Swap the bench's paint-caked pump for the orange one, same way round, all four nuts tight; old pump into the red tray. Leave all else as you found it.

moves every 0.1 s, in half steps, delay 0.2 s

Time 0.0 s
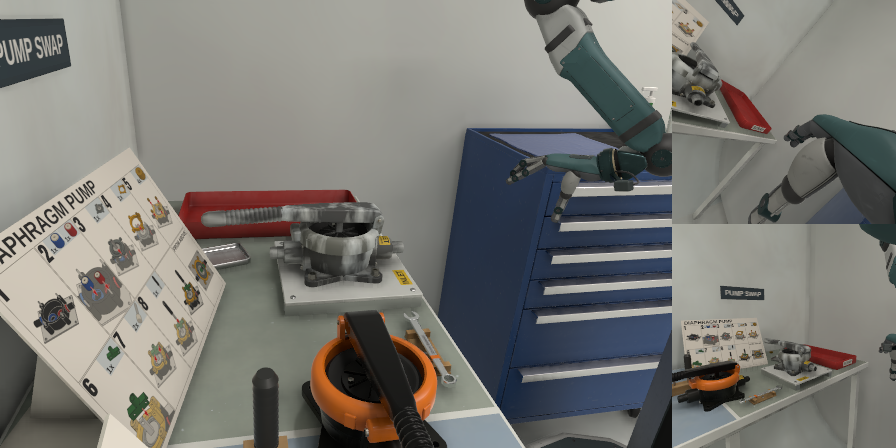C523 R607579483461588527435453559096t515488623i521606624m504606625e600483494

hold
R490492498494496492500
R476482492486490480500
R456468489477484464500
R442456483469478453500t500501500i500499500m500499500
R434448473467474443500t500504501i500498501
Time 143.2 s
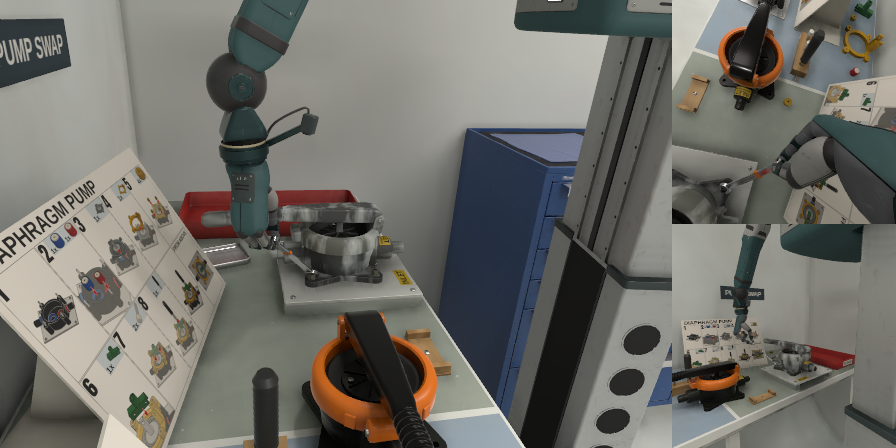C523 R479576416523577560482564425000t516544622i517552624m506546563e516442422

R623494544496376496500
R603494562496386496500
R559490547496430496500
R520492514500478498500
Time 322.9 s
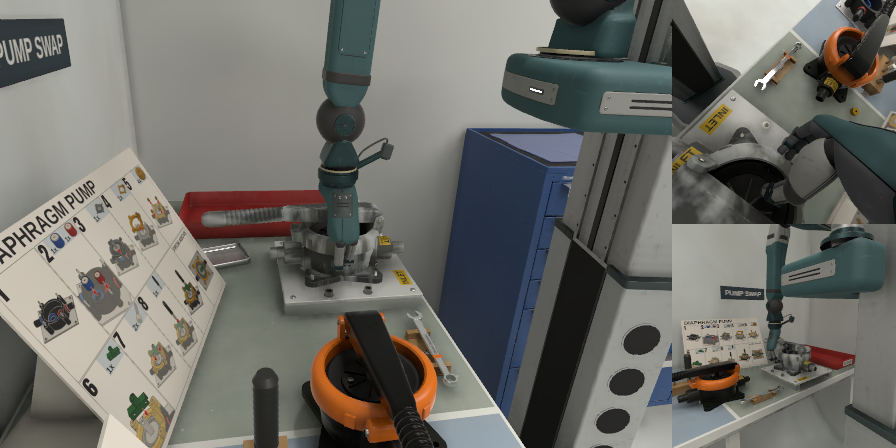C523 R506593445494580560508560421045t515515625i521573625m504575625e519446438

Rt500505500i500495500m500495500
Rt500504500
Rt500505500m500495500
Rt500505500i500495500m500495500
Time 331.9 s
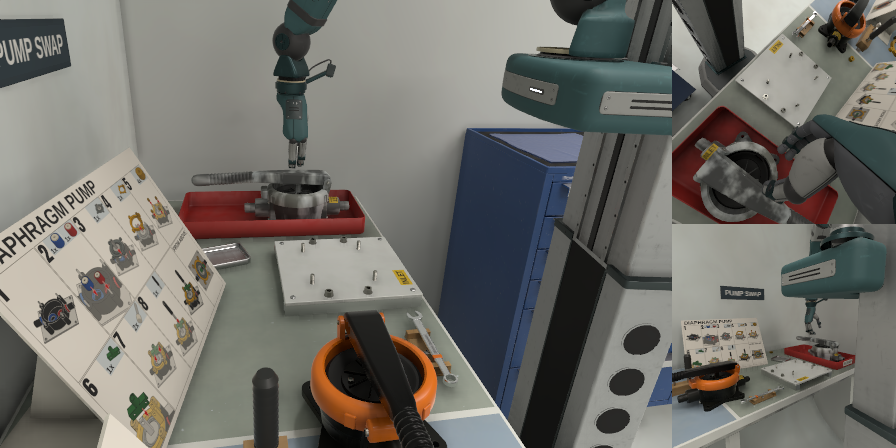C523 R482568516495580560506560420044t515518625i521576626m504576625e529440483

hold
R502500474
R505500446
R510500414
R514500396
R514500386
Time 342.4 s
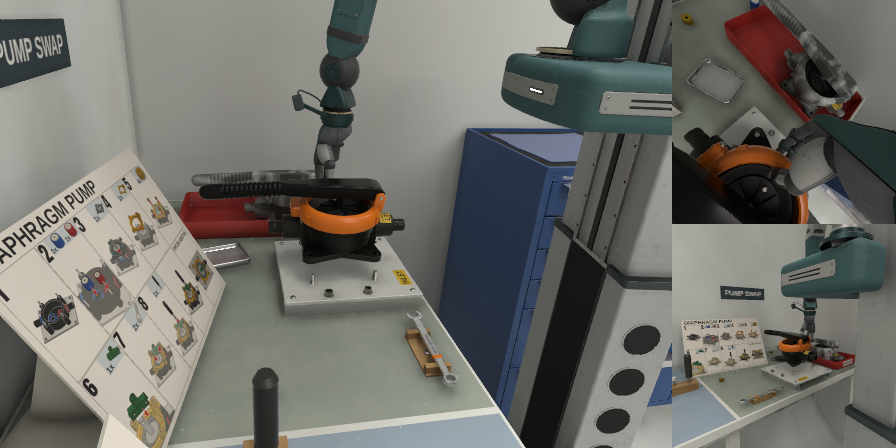C523 R501579477513580442481560578016t517536623i524565625m505566625e529436476

R502510494496498496500
R502522488494496492500
R502526490494496492500
R500520496496496496500
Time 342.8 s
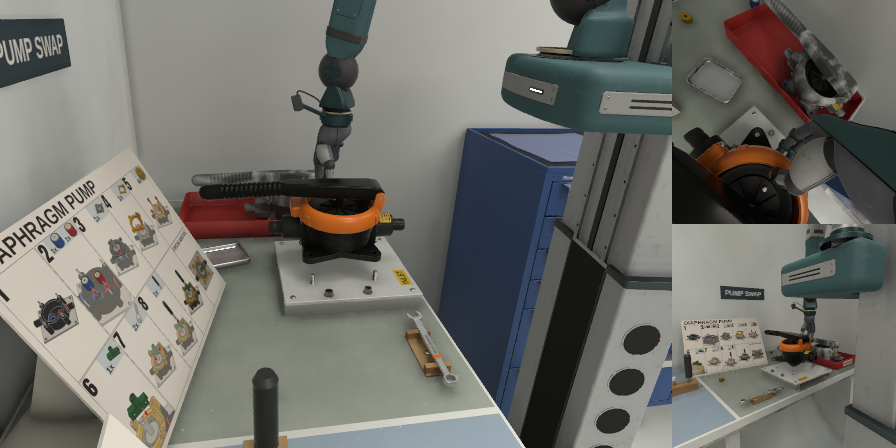C523 R501580477514580441482560578015t517536623i524565625m505566625e528436476

R500516504496498498500i496475490
R500512508
R502506508
hold
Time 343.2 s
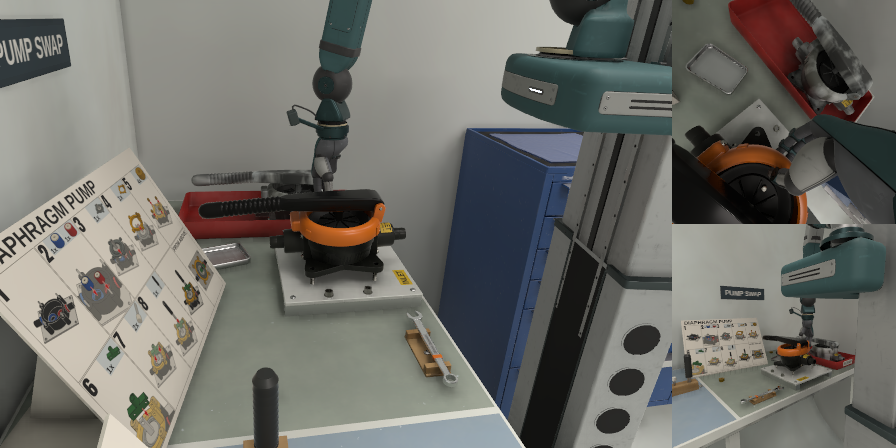C523 R501585475519578441482562576015t518536623i523565625m505566625e525442476

hold
hold
R498504508t502520492i499481493m500490496
R498510510t502514495i499484495m500492497
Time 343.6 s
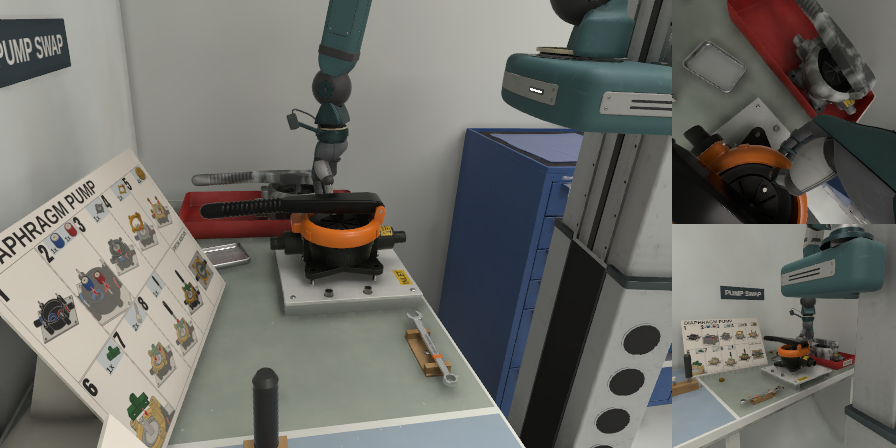C523 R501586475519578441482562576015t517536623i521565625m505566625e524443477

R500508510t501511497i499486496m500493497
Rt501509498i500489497m500494498
Rt501509498i500491497m500495498
Rt501508498m500496498
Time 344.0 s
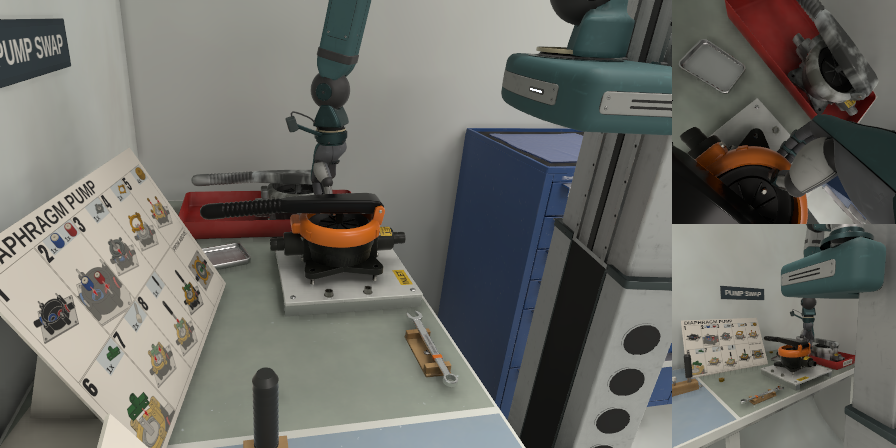C523 R501588476520578440483563576017t516533623i520564625m504565625e524444477

Ri499492498
Rt500507499i499493498
R500500500i499494498m500497498
R498500500498496502500t500506499i500494498
R496500500498492502500
R494500500
R492498502
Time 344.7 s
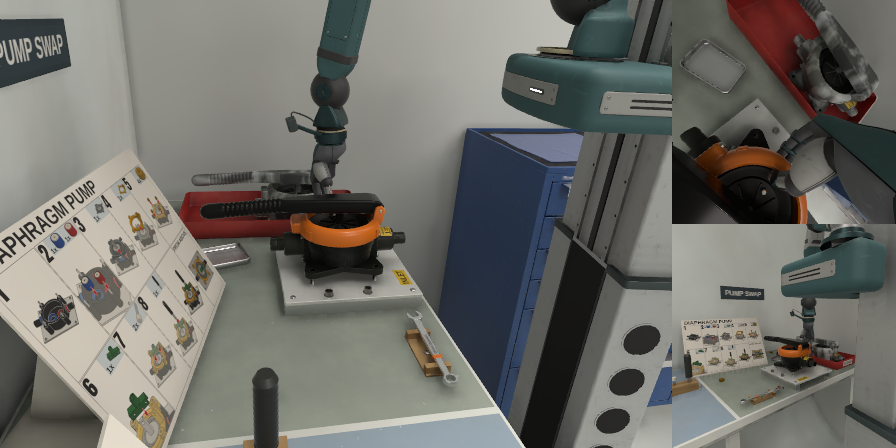C523 R500588476520578441482563576018t516533624i520565625m504565625e524445478

R496496502498498502500
R498496500
R502494500
R504494502
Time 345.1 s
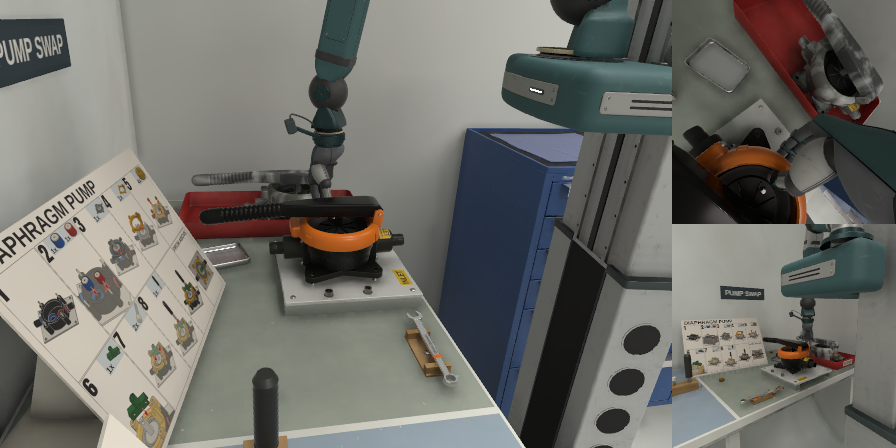C523 R500589476522578441479563575019t516532624i521565625m504565625e523445477

R504496504
R502496508
R500496510
R498494510
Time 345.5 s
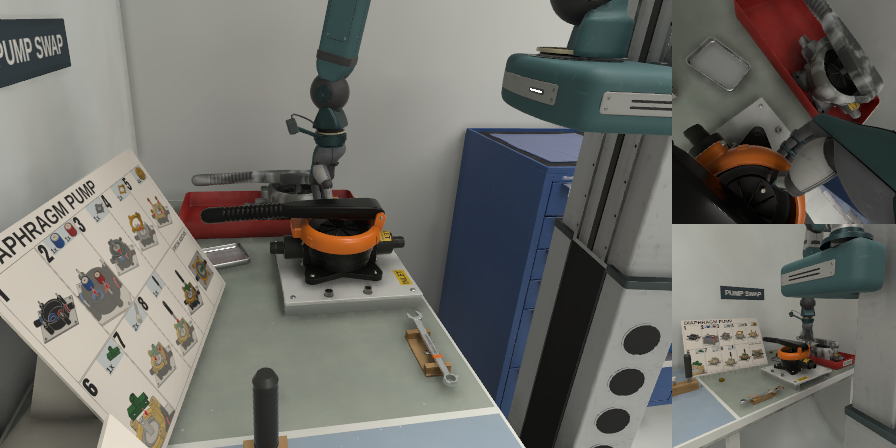C523 R501589475522578441479563575019t516532624i521565625m504565625e523445477

R496494510
R494492510
R492492508
R492492506
R496492506
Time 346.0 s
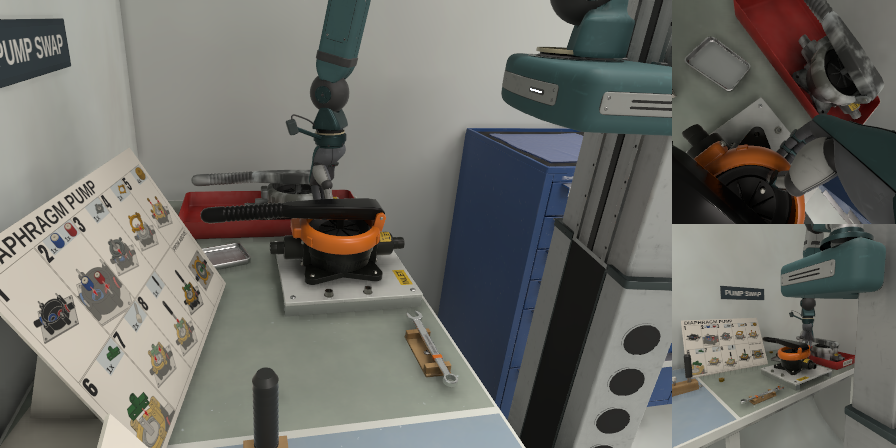C523 R500589476522578441479563575020t516531624i521565625m504566625e523445477

R500494506
hold
R498494506
hold
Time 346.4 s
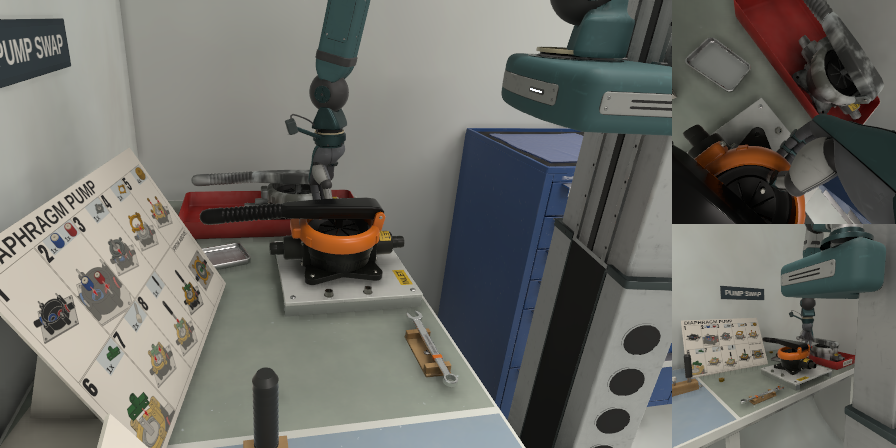C523 R500589476522578441479563575020t516531624i521565625m504566625e523445477

Rt499508498i500495499m500497499
hold
R500498508498504502500
R500504508498506504500
R502508508500506504500
R502510508500506506500
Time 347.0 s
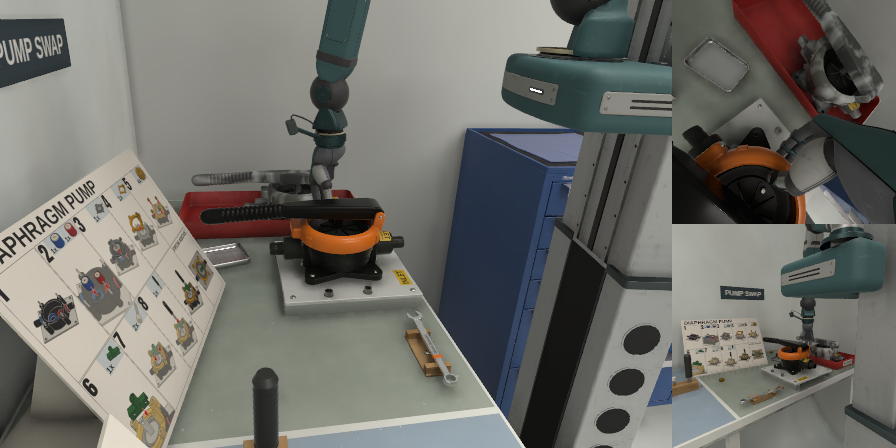C523 R500589476521578441479562575020t516531624i521566625m504566625e523445477

R502510508500508506500
R502508508
R502504506498504504500
Rt500506499i499493498
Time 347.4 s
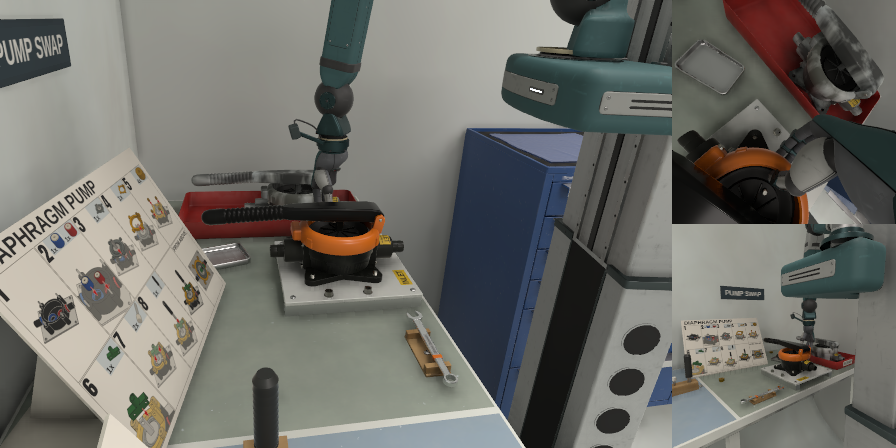C523 R500592477516579441481561577019t515532624i521566626m504566625e522447478

R502498502498502502500
hold
R504502502500500502500t500504499i500495499
Rt500501500i500498500m500499500
Rt500499500i500501500m500501500
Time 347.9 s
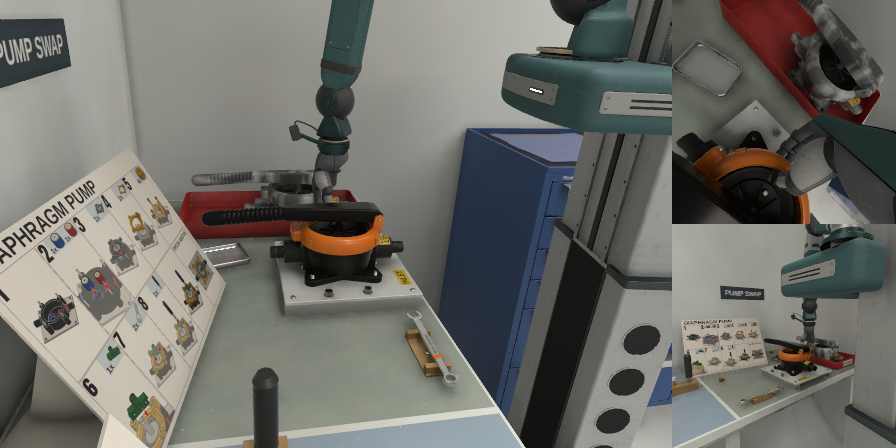C523 R500593477515580441482561578019t515532624i521566626m504566625e522448478

Rt500497500i500503500m500503500
Rt500495500i500505500m500505500
Rt499485500i500511500m500511500
Rt499484500i500508500m500507500
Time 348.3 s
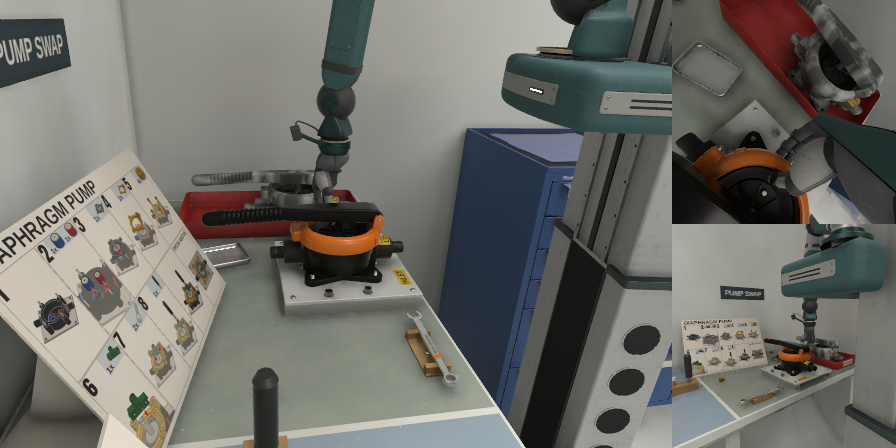C523 R500593477514580441481560578022t516531624i521568626m504568626e522448479

Rt500490500
Rt500498500i500500499
hold
hold
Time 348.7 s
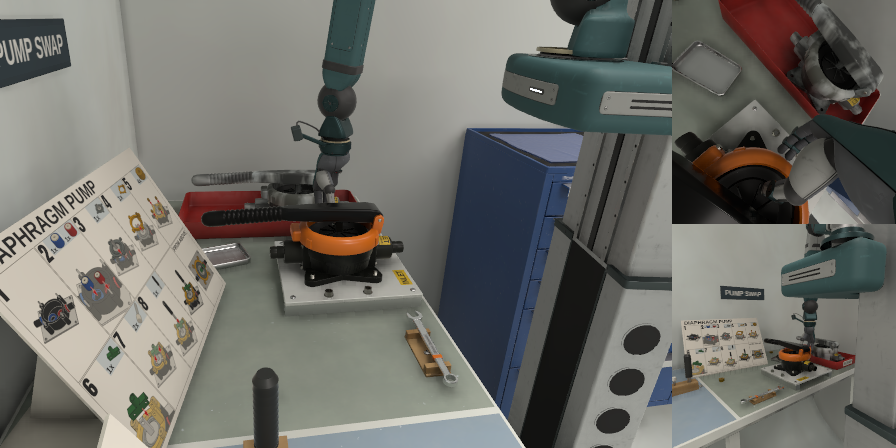C523 R501593477514580441481560578046t515516624i521577626m504576626e522448479

hold
R498486500
R498472502
R498456504
R500444506
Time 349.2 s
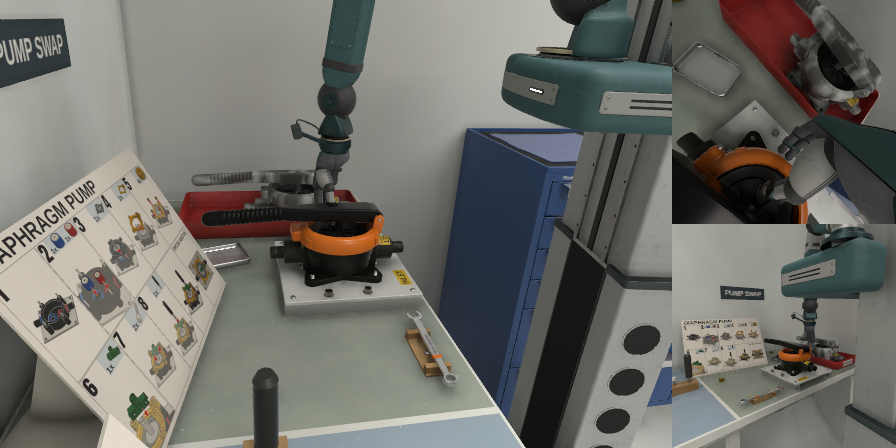C523 R500591477514580442481560578044t515517625i521576625m504576626e523447479

R498424508
R496412510
R498422510
R498444510
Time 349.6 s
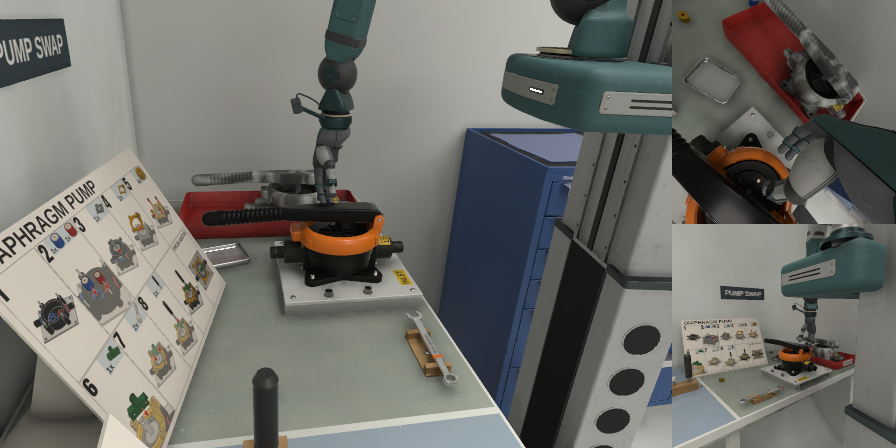C523 R500578479514580442481560578044t515517625i521576625m504576626e528437477

R498470506
hold
hold
R500500500
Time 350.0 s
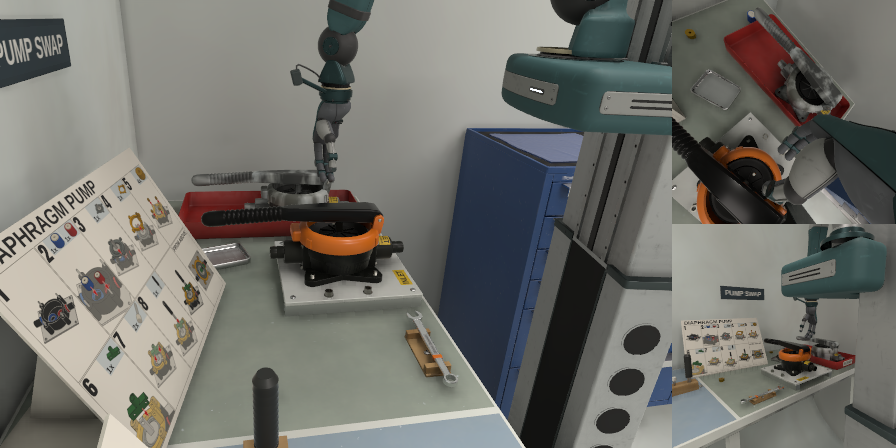C523 R500568480514580442481560578044t515517625i521576625m504576626e535428476

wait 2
Rt500499500i500502501m500499499
Rt500493501i499509502m500490495
Rt500483501i497519501m501477480
Rt500476499i495523498m502470462
Rt500477498i495520497m502479457
Rm501490470
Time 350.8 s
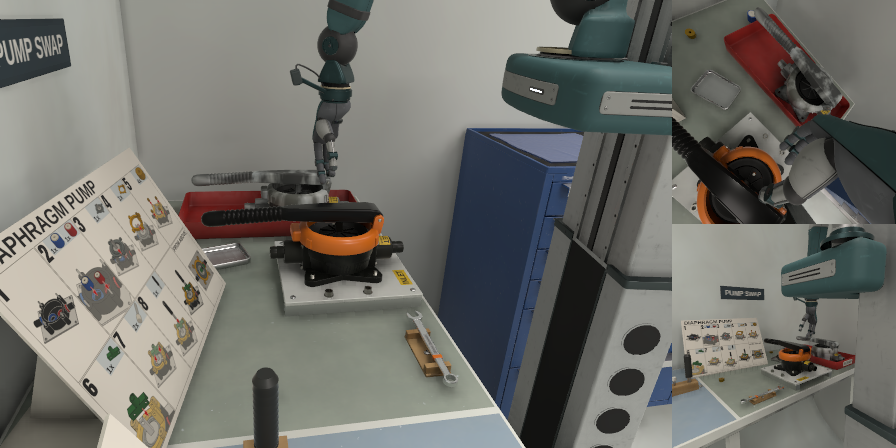C523 R500568480514580442481560578050t515511626i520585627m504565619e535428476

hold
Rm500499495
Rm500500498
R494502512t500516502i500489502
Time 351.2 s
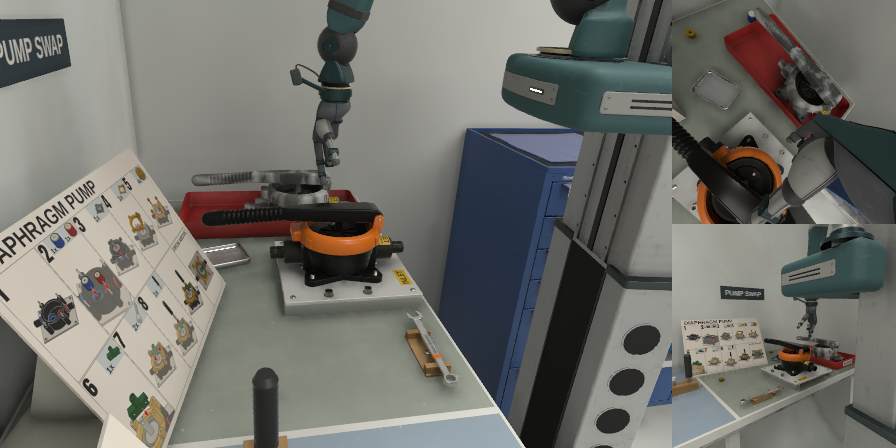C523 R500568480514580442481560578072t515488623i515605624m506543576e535428476

R485504532500500498500
R479518542494516486500t500514501i500485501
R477540538489544468500t500509500i500489500
R480558526487566454500t500509499i500490499
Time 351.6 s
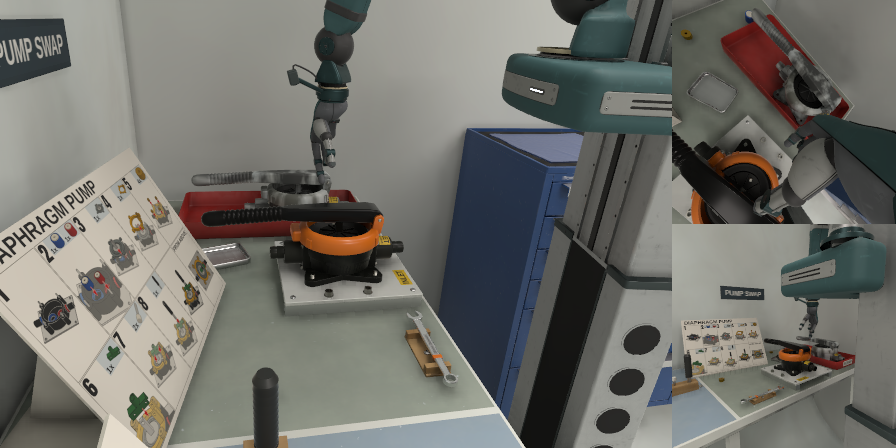C523 R499568483514580441482560578056t515499625i515597626m506543574e534429477

R486560514493574446500t500511500i500489500
R490556504499572442500t500510500i500488500
R492554500507570440500t500510500i500488500
R490556496513566436500t500509500i500488500
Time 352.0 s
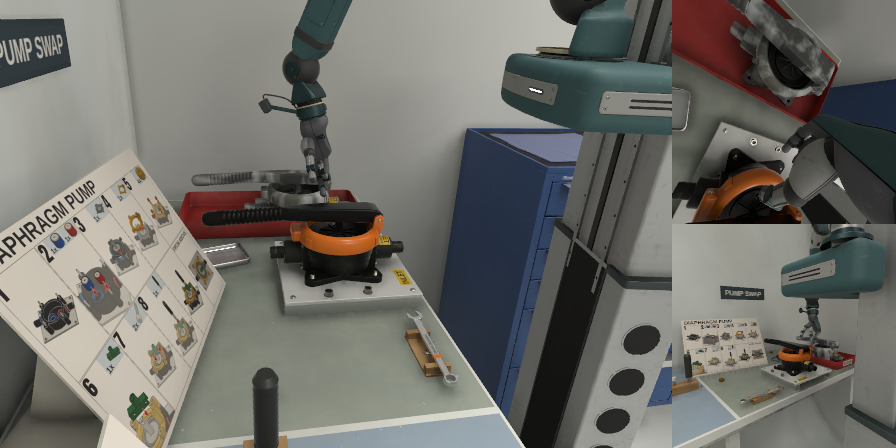C523 R494579489510571430539562568035t515513625i515581625m506543574e526446484

R488554496521560434500t500509500i500493500
R490554496525554436500t500509500i500495500
R492556496527544442500t501504500i500496500
R498552496521530456500t500502499i500497499
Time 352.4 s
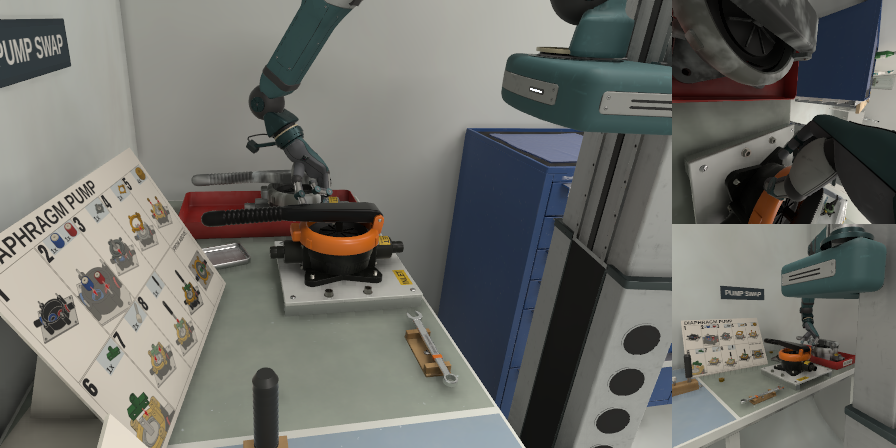C523 R492591489511574434587525543018t515523625i515569626m506543574e518472485

R504540494512514478500t501510497i501488497m500500498
R506524498504504494500t500504499i500496499m500501500
Rt501510498i501491498m500500498
Rt501514496i502488496m500500497
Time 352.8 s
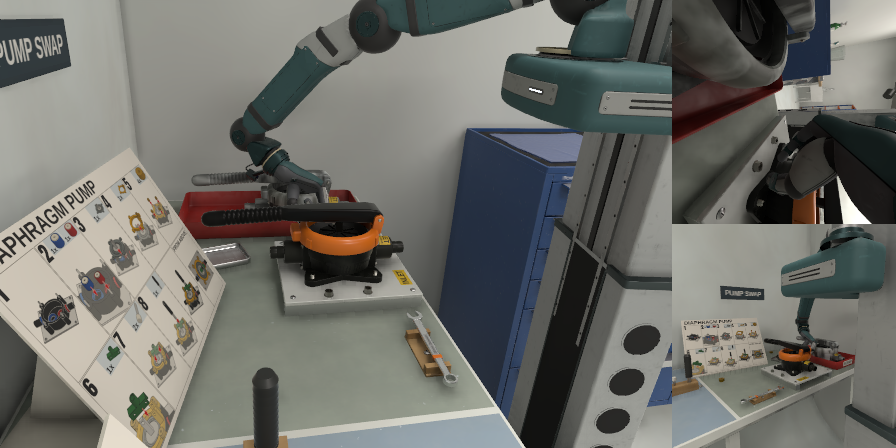C523 R492600488520578441596496528007t516531623i516561624m506543573e518500482

R498500500t499496501i499505501m500500501
hold
Ri498511503m500500502
Rm500500501
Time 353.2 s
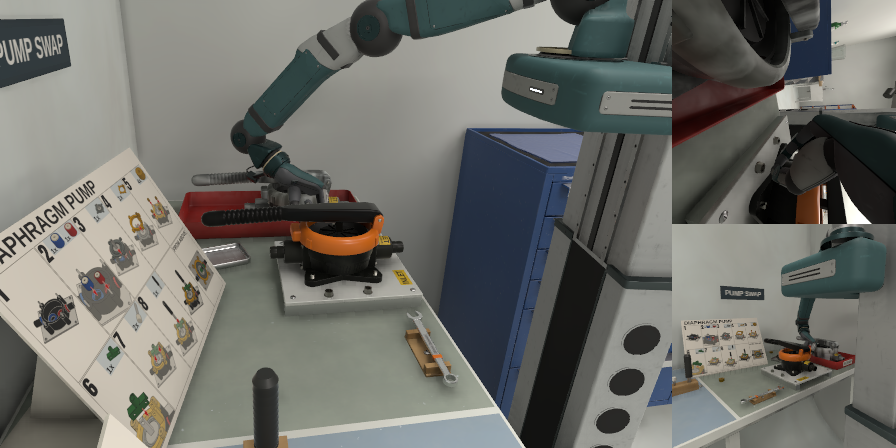C523 R492601488520578441596497528000t516537622i516557623m506543572e518501482

hold
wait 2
R502514496
R502530492
R502534492502498500500
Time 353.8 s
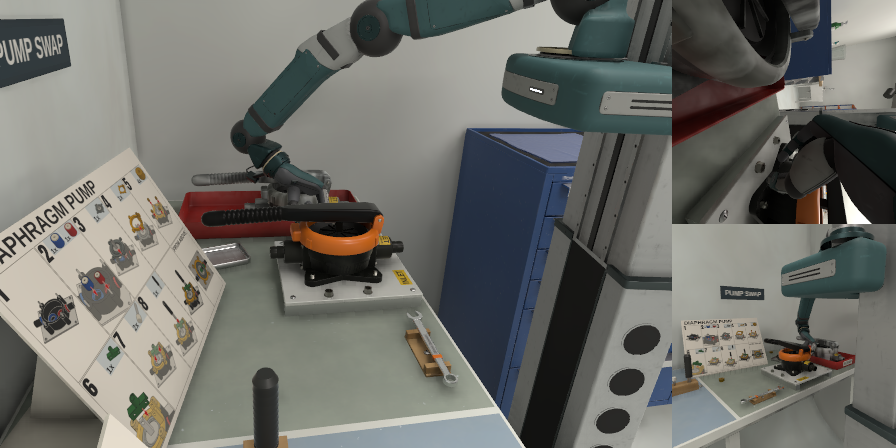C523 R492601488520578441596497528011t515529624i515564625m506544574e518501482

R502528494
R502516498
R502506500500500500500
R500502500
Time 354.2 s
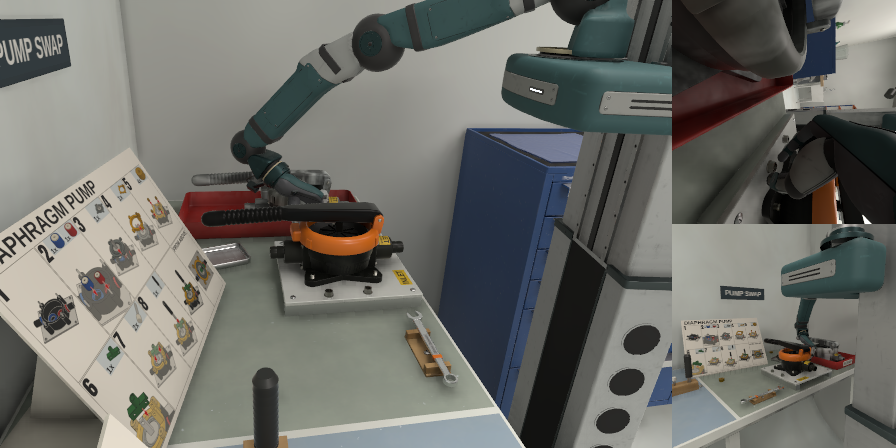C523 R493606487520579442596496529011t515529624i515564625m506544574e520508481

Rt502499500
hold
hold
Rt502504500i501497500m500500499
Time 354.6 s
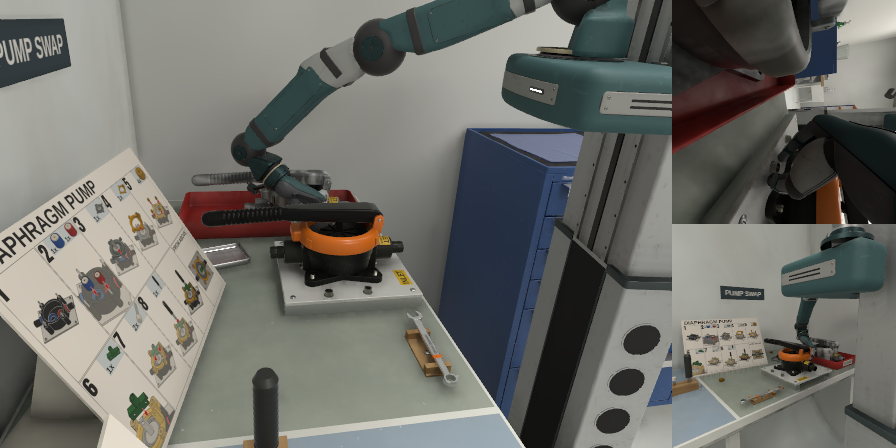C523 R493608487520579442596496529011t514529624i515564625m506544574e520509480

R500502502t502507499i501494499m500500497
Rt502510498i501492498
Rt502510498i501492498m500500497
Rm500500497
Ri501494498m500500497
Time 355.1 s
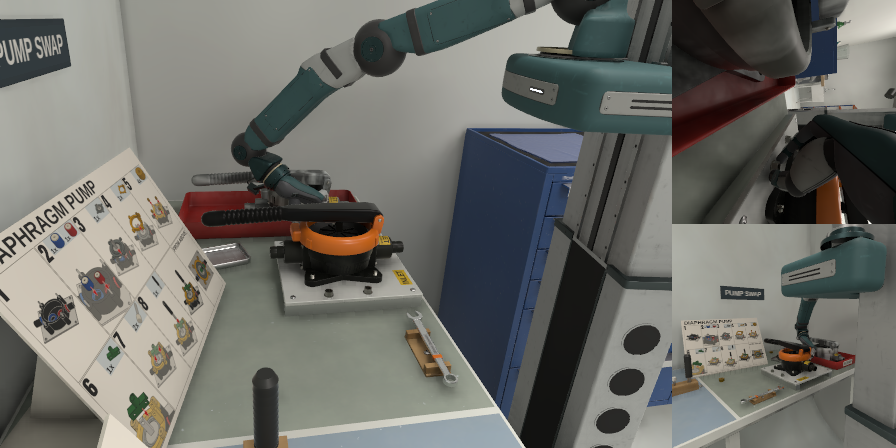C523 R493608487520579442596497529003t514534623i516560624m506544572e520510481

Ri501493498m500500497
Rt502506498m500500497
Rm500500497
hold
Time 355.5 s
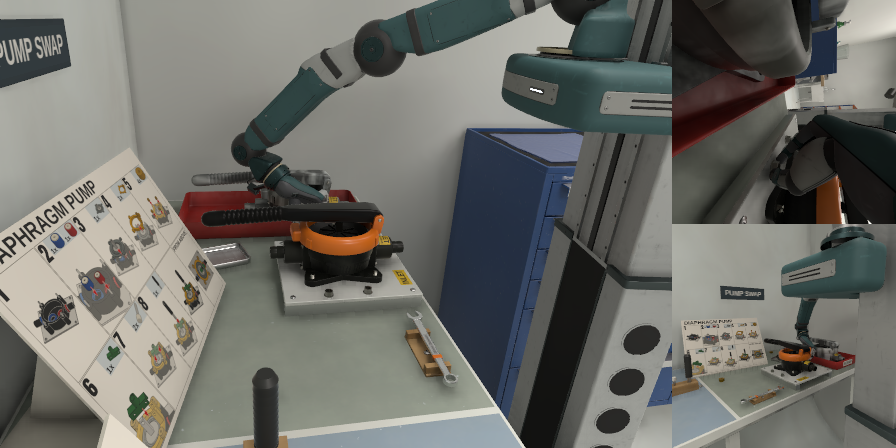C523 R493608487520579442596496529001t514535623i516559624m506544568e520510481

Rm500500497
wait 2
R500498498m500501498
R500496498
R500494498t500505499i500495499
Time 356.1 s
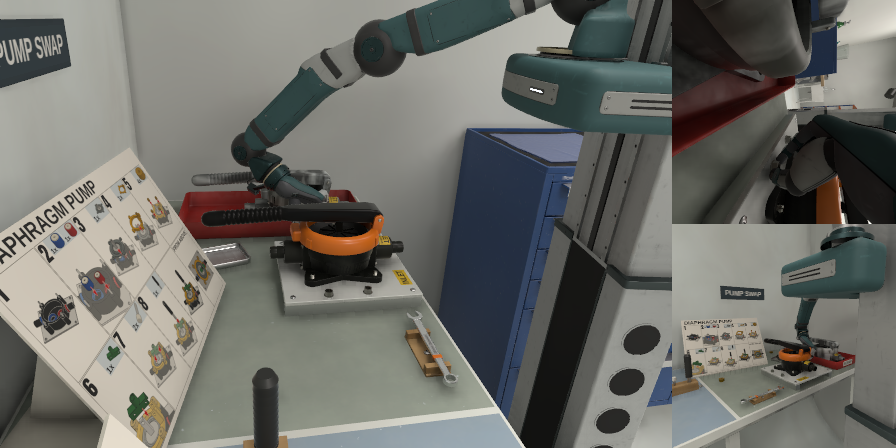C523 R493608487520579442596496529001t515535623i516559624m506544564e520510480

R500494500t500502500i500498500
Rt500501500i500499500m500500502
R500498500m500500503
R500498500t500503500i500497499m500499503
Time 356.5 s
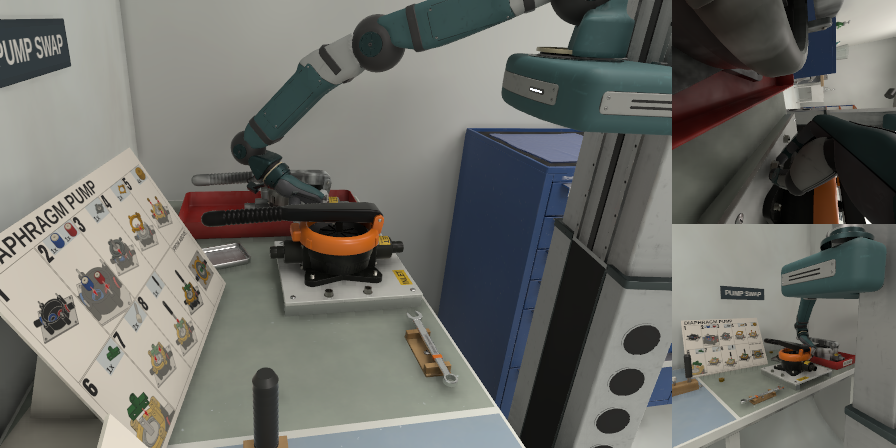C523 R493607487520579442596496529003t515535623i516560625m506545562e520508481

Rm500499503
R500496500
R496484496500498500500t500503499i501496499
R490470488500496500500
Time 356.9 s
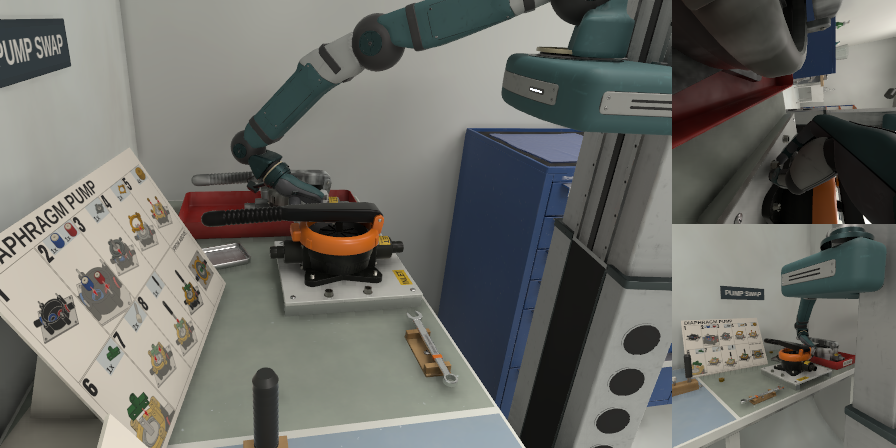C523 R493606487520579442596496529002t515535624i516560625m507544566e520507481

R477470464500490500500
R467478447500484500500
R475492448500486500500
R495502464500490500500
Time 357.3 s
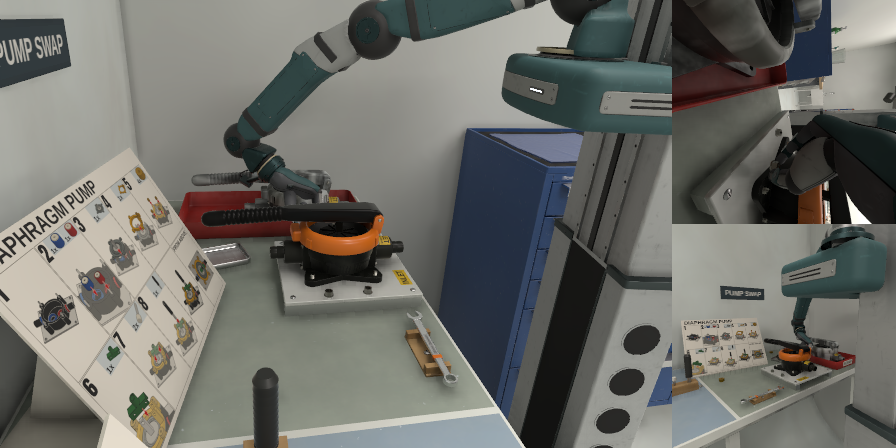C523 R490601482523579443594497534002t515535624i516559625m507544567e517502478

R504504484
hold
hold
R500506504
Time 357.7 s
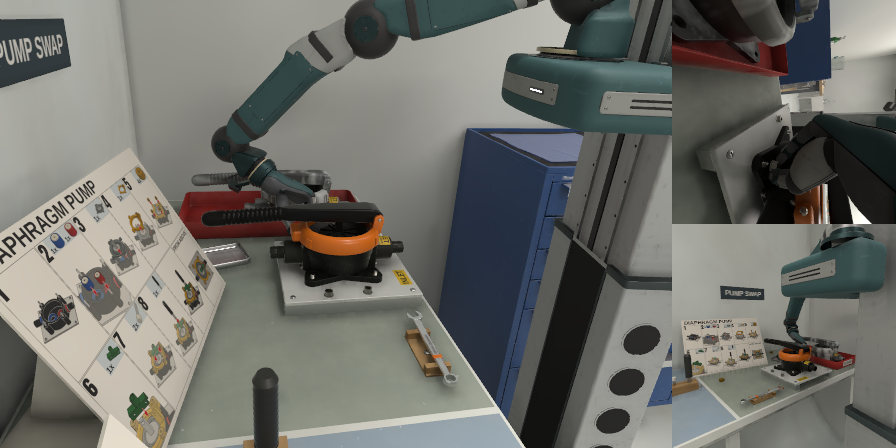C523 R488601475527579445592497539002t515535624i516559625m507544567e515502472

R500510504
R500512504
R502510502
R502508500500500500500t500505499
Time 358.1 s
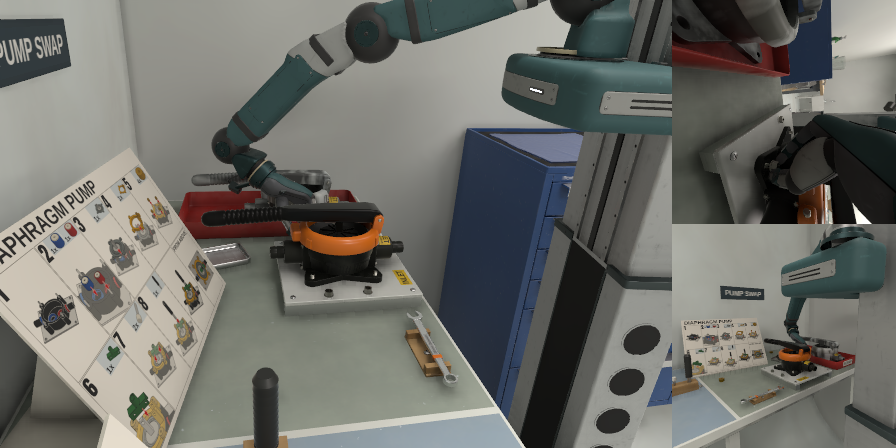C523 R488602476526579444592497539002t515535624i516559625m507544567e516503472

Rt501507498
R502498500t502508498i500496499m500501499
R502492500t502509498i500495499m500501498
R502488500t502510497i501494498m500501497
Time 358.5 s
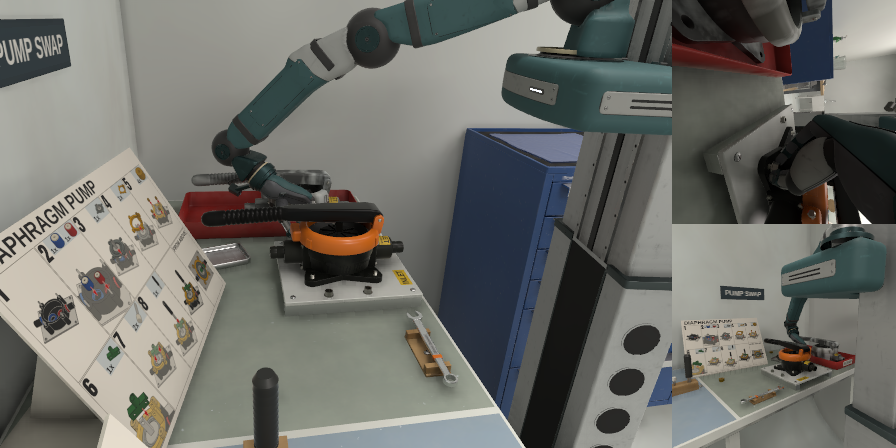C523 R488603476526579444592497539003t513534624i516558624m507544567e516505472

R502484500t501511497i501493498
Ri501494498
R500496500t501504499i500498499
Rt501502499i500498499
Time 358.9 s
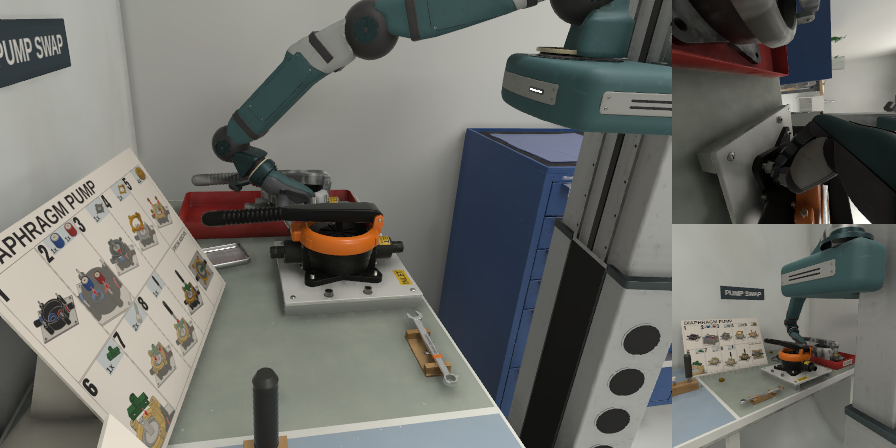C523 R488601476526579444592497539000t515540622i517553623m507545564e515502473

Rt500498502i499502502m500499511
hold
Rt500499502
Ri500498501m499500502
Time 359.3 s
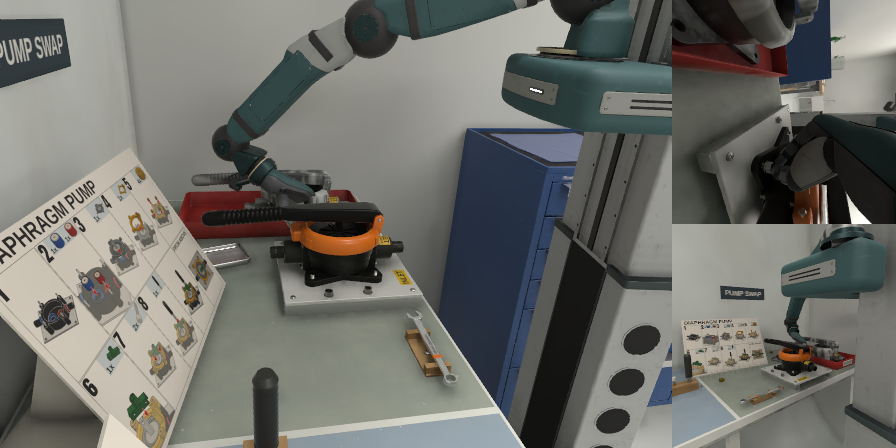C523 R488601476526579444592497539000t515540623i516555624m507543569e515501473

R498484504498500502500t500490500i499508500m500500501
R494462512494498506500t500492500i499506500
R498456522488492522500t500490500i499509499
R513472530481482542500
